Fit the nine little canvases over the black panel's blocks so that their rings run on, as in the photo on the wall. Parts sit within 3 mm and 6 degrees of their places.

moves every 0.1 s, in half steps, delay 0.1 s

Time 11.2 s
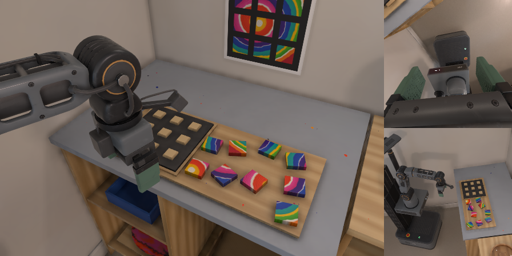C540 R474600340500600500565500424094e408553287

hold
B504500502
B514500506
B528500513
B541501519
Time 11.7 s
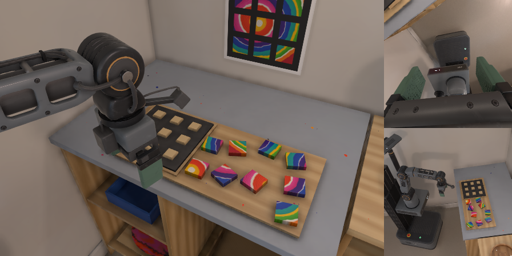C540 R476600343500600500565500424094e410553289

B550501524
B557501526
B561502527
B561502528
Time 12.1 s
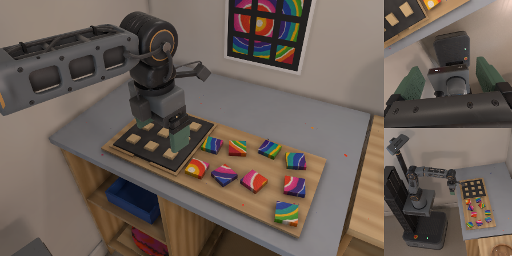C540 R488600364500600500571500429094e424553304

B558502526
B550501521
B541501517
B529501512
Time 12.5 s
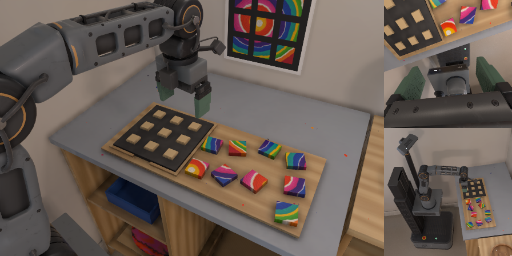C540 R498600388500600500576500435094e439553323

B515500507
hold
hold
hold
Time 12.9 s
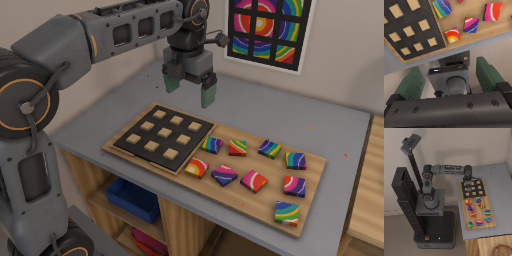C540 R500600393500600500577500436094e443553330

hold
R511502496500506500472
R525504491500514500500
R548510484500526500500
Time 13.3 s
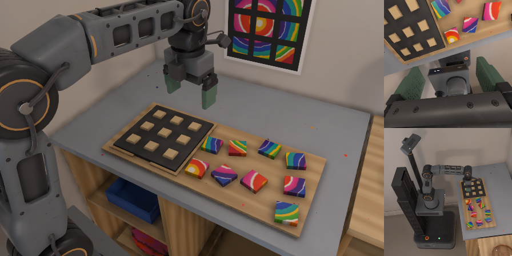C540 R502601393500600500574500433089e444553330

R567518476500536500500
R581532472500544500500
R587542469500548500500
R590550469500548500500
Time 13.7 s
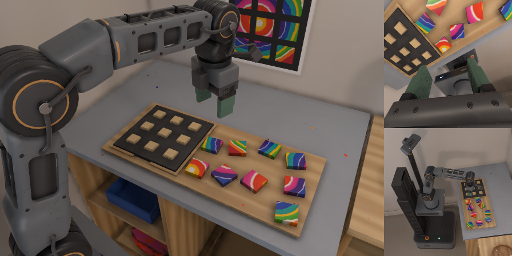C540 R518607387500600500550500413066e452555334

R590556469500548500500
R590564469498548499500
R591572467500550497500
R590578469500550497500
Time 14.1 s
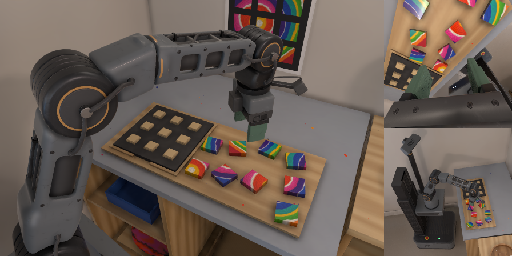C540 R535618381500600500520500402066e462559337

R587580469500548500500
R586582471500546500500
R575576475501540498500
R555558482500530497500
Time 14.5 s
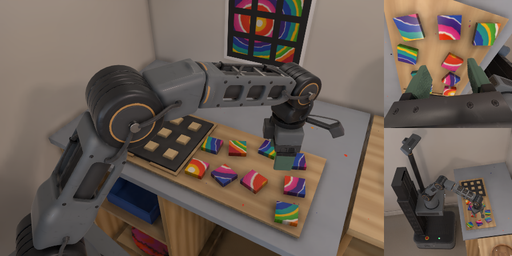C540 R554635374499600500485500401066e477567340

R534538489498518499500
R517516495500508500500
hold
hold
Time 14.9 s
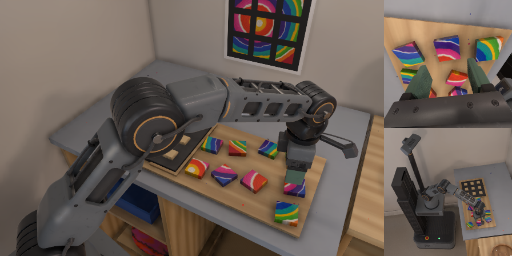C540 R560642372499600500473500404066e484573341

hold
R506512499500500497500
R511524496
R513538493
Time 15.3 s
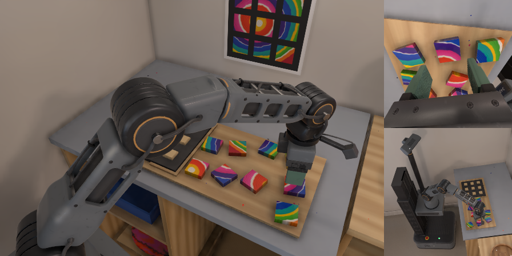C540 R561644372501600500473500404066e484573341

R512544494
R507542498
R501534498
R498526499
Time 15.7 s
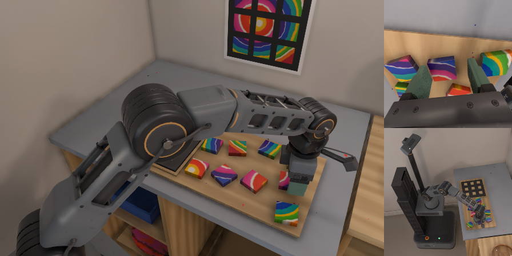C540 R563653371501600500473500404066e488577341

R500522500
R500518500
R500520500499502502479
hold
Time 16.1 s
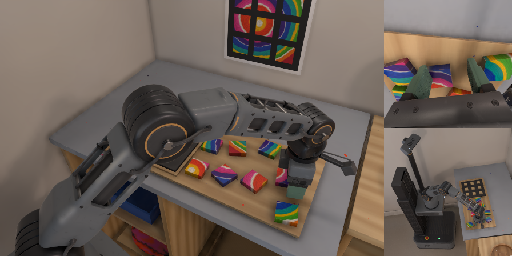C540 R563655371501600501473502404065e488577341

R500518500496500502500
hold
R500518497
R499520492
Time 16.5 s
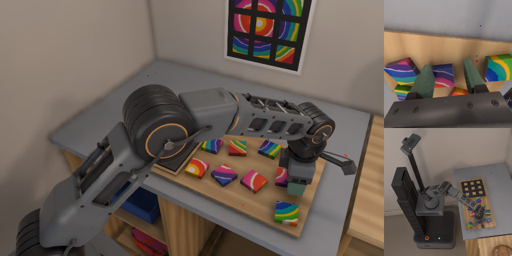C540 R563655372501600503473503404049e488577341

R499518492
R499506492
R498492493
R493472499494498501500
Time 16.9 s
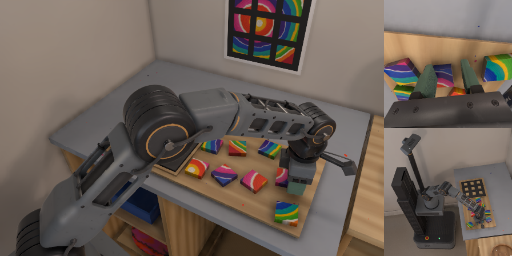C540 R563654370500600501473501404044e488577341

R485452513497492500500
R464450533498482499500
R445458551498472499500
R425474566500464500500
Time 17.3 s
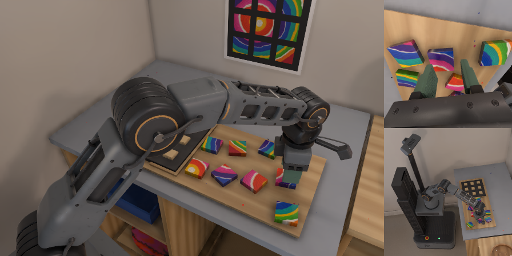C540 R558646375501600500482500402044e484574342

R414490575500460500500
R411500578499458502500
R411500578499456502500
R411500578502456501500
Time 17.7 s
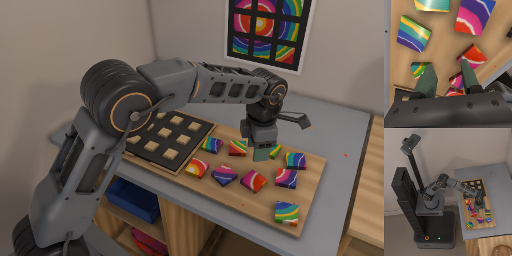C540 R540644392501600499513499401044e474568346

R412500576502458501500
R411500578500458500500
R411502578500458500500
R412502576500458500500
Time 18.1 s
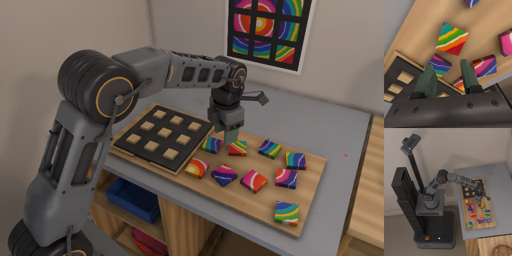C540 R520644409501600500544499410044e465565351

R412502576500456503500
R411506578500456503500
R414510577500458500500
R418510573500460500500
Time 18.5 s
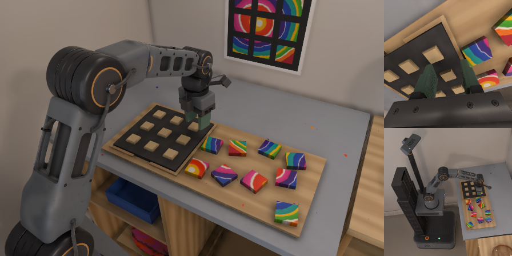C540 R501645426501600500570499429044e459566357

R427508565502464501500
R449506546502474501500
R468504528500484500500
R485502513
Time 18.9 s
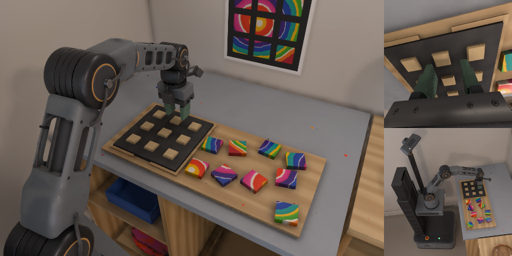C540 R487646438501600500585499448044e454569365

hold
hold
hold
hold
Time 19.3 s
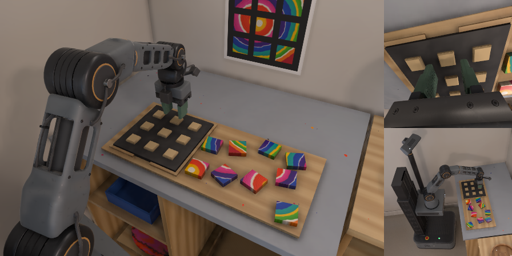C540 R486646439501600500586499448044e454569365

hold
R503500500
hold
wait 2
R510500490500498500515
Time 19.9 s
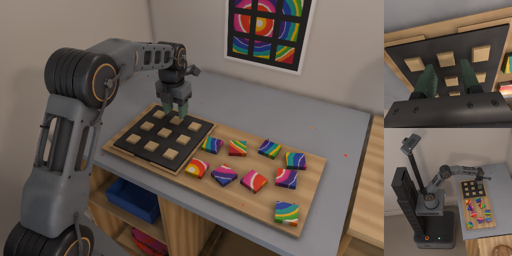C540 R487646439501600500586499448044e454569365

R526500477502496501500
R549500460502494501500
R570500443500494500500
R585500430500492500500
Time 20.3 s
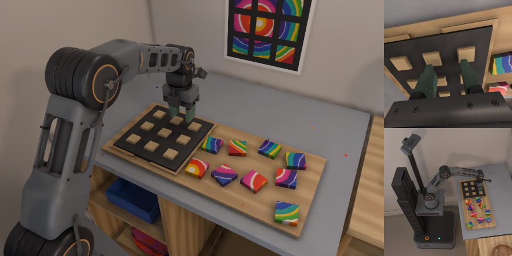C540 R496646431500600500587500451052e457568361

R593498423500492500500
R593500423500492500500
R593500423498492499500
R594500421498492499500
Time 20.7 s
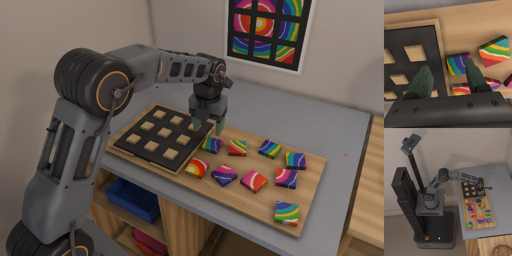C540 R514646416500600501590500456059e462566356

R593500423500492500500
R593502423500492500500
R593502423498492499500
R593500423498490499500
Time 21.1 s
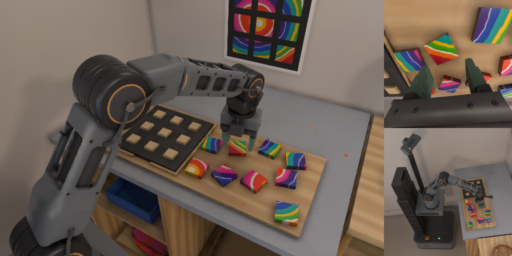C540 R537647397500600500593500463059e473568349

R593500423498490499500
R589502428500492500500
R578502436500494500500
R557500453
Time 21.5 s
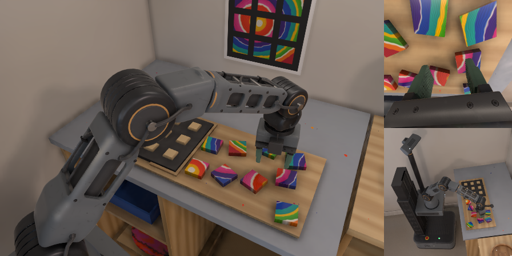C540 R555647381499600500595501469059e483573344

R535500471498498499500
R517500488
hold
hold
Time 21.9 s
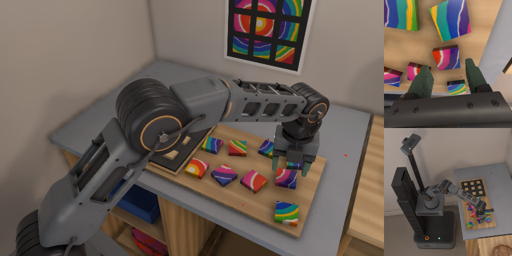C540 R560647377500600500595500470059e486575343

hold
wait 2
R497500500
hold
hold
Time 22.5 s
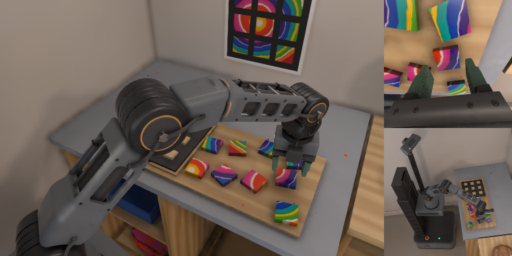C540 R560647377500600500595500470059e485575343

hold
R500512500
R500524500
R500534500
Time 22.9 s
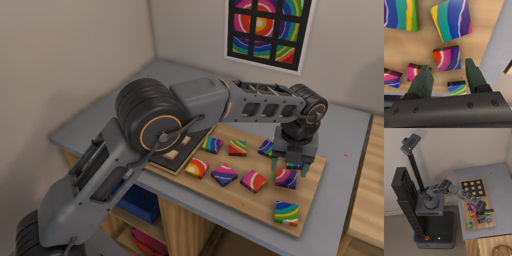C540 R560649377500600500595500470059e486576344

R500534500
R500530500
R500524500
R500516500
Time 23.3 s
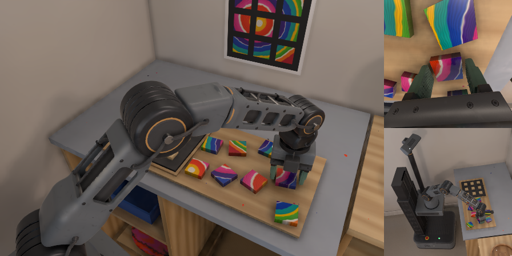C540 R560656377500600500595500470059e487577344

R500510500
hold
hold
R500500500501500498485
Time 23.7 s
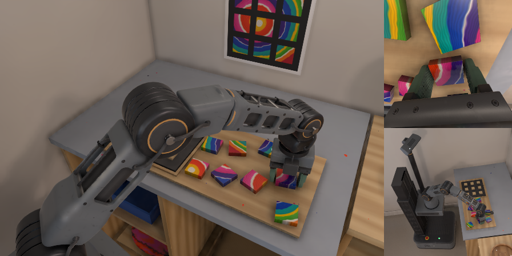C540 R560657377500600500595500470059e487578344

hold
hold
hold
hold
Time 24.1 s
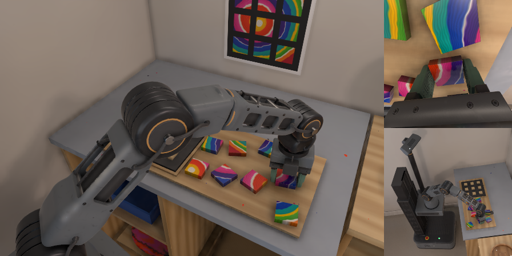C540 R560657377501600500595499470050e487578344

hold
hold
R500498500500500500492
hold
hold
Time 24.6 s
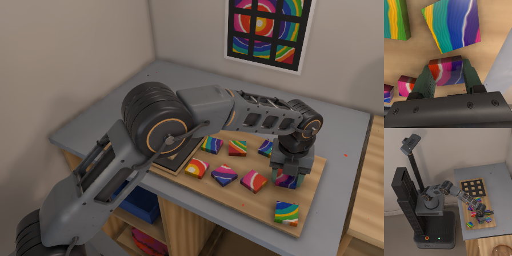C540 R560657377501600500595499470049e487578344

hold
R500488500
R499474502
R492460507500496500500
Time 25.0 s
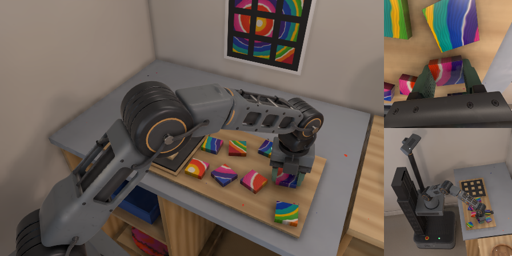C540 R560654377501600500595499470049e486577344

R483452515500492500500
R463452532499480502500
R439458549499468502500
R418474566500458500500
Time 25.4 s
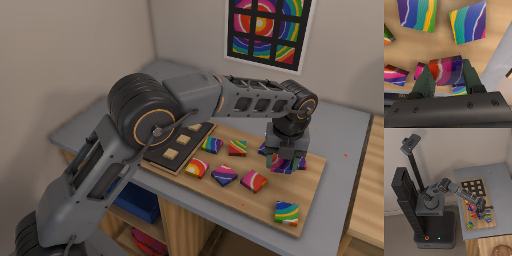C540 R554646382500600500598500480049e483573344

R408490575500452500500
R403500582502450501500
R400500582502448501500
R402498580500448500500
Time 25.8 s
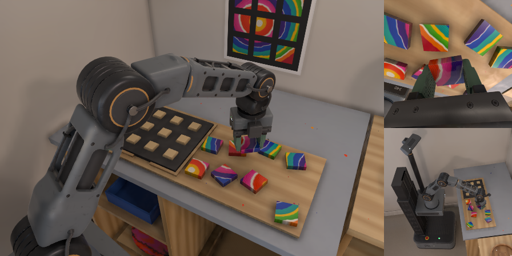C540 R534644399500600500599500516049e472568348

R403500579500450500500
R403502579500450503500
R404502580500450503500
R404506580500450500500
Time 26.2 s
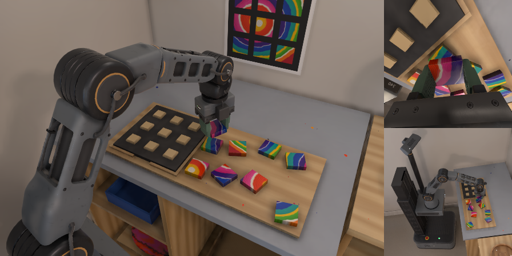C540 R511644418500600500583500555049e462566355

R403508582500450500500
R411508575502452501500
R420510567502456501500
R439508549502468501500
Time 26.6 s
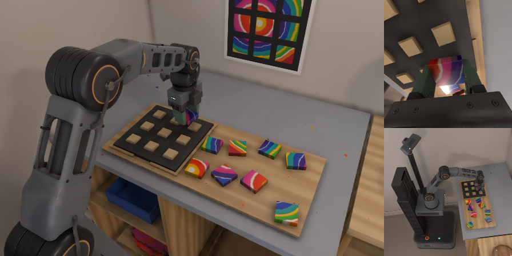C540 R491645435500600500558500581049e455568363

R464504530500482500500
R485500513
R496500505500498500500
hold
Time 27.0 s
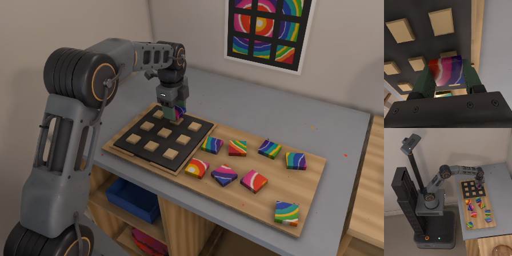C540 R486646439500600500551500586049e454569365

hold
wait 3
R501500498
hold
hold
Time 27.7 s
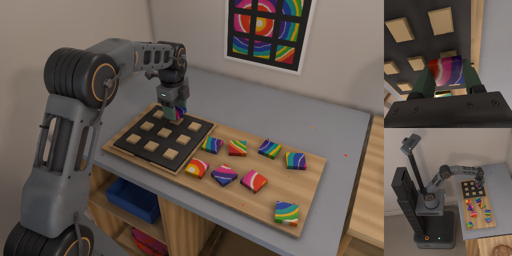C540 R486646439500600500551500586049e454569365

hold
R500510503
R499522504
R499528504
R499526502
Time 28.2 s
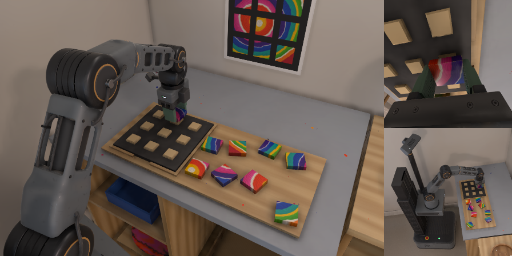C540 R486649439500600500551500586049e454570366

R500520500
R500516500
R502514501
R500512500
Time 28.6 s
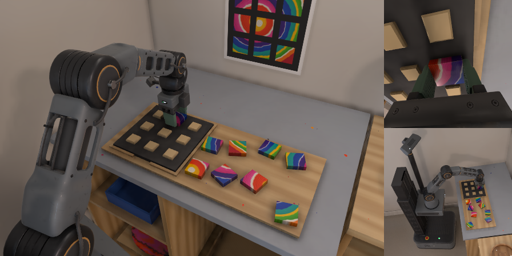C540 R486654440500600500551500586049e455572368

R500506500
hold
hold
R500504500500500500510
R500504500500500500508
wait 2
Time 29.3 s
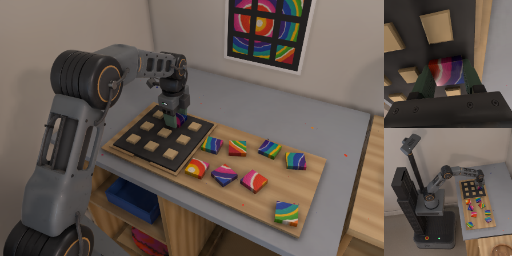C540 R486654440500600500551500586052e455572368

hold
R500498500
R500494500
R500484500
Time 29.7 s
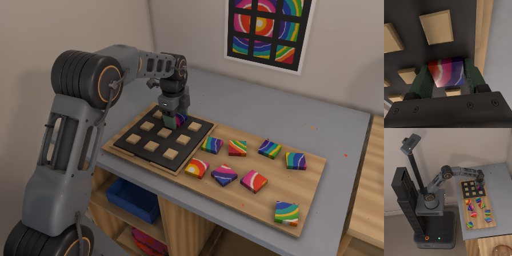C540 R486655440500600500551500586057e455572368

R504474498500502500500
R512464494500504500500
R531462483500512500504
R556464468500524500500
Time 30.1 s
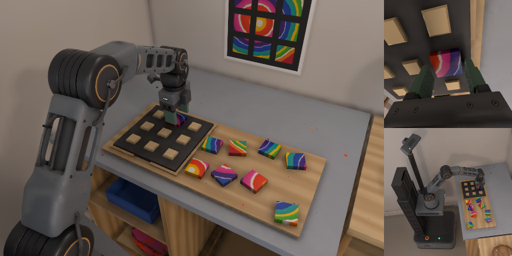C540 R488648439500600500553500585057e455571366

R581476454500534500500
R599486445500540500500
R607496441500542500500
R612500438500544500500
